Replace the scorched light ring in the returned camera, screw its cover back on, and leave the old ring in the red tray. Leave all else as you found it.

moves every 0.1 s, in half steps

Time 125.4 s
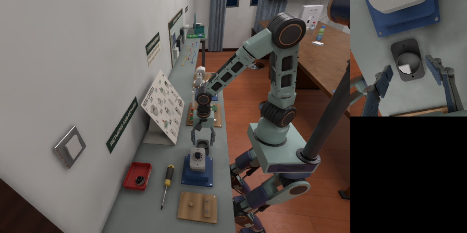C538 R522669417500600500401500512078e584536409

R500526500
R500514500
R500504500
hold
R500500500500500500475
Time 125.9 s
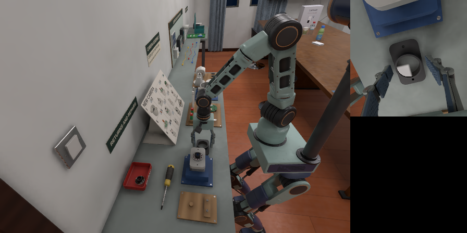C538 R522671417500600500401500512078e581537408

hold
hold
hold
hold
hold
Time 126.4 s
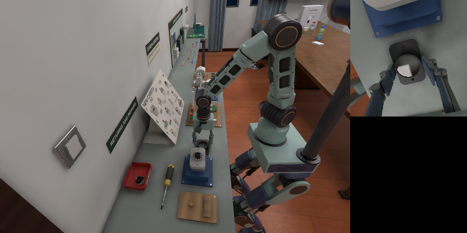C538 R522671417500600500401500512057e581537408

hold
hold
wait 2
R498470490
R495438478
R493414472
